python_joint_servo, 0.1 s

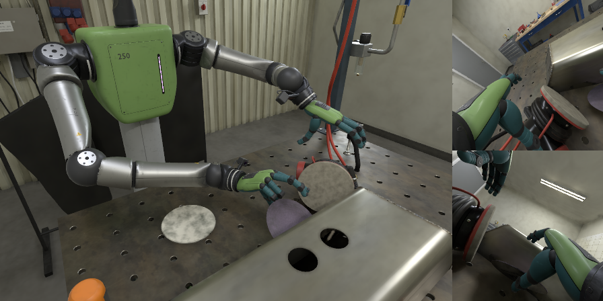R joints 55 8 -90 75 -49 -54 110, 660 128 92, 80 29 -53, 50 17 85, 96, tips 15 -11 123, 24 103 125, 6 104 125, -10 40 66, -21 39 59. L joints 59 54 -57 105 31 -78 64, 630 315 173, 20 5 -98, -92 -33 -21, 96, tips 15 37 106, 21 -130 107, 4 -130 108, -12 -131 105, -30 -124 84. Camera 1013 -330 544, -71 52 -47, 60 80 -2
right.servo_j([0.964, 0.145, -1.572, 1.316, -0.848, -0.943, 1.927])
right.gripper.move(0.096)
right.move_thumb(0.015, -0.011, 0.123)
right.move_index(0.024, 0.103, 0.125)
right.move_middle(0.006, 0.104, 0.125)
right.move_ring(-0.010, 0.040, 0.066)
right.move_little(-0.021, 0.039, 0.059)
left.servo_j([1.021, 0.939, -0.989, 1.829, 0.541, -1.353, 1.125])
left.gripper.move(0.096)
left.move_thumb(0.015, 0.037, 0.106)
left.move_index(0.021, -0.130, 0.107)
left.move_middle(0.004, -0.130, 0.108)
left.move_ring(-0.012, -0.131, 0.105)
left.move_little(-0.030, -0.124, 0.084)

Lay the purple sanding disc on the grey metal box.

right.servo_j([0.959, 0.152, -1.573, 1.329, -0.850, -0.949, 1.923])
right.gripper.move(0.075)
right.move_thumb(0.015, 0.004, 0.124)
right.move_index(0.023, 0.089, 0.126)
right.move_middle(0.006, 0.091, 0.125)
left.move_index(0.021, -0.131, 0.107)
left.move_middle(0.004, -0.131, 0.108)
left.move_little(-0.030, -0.125, 0.084)
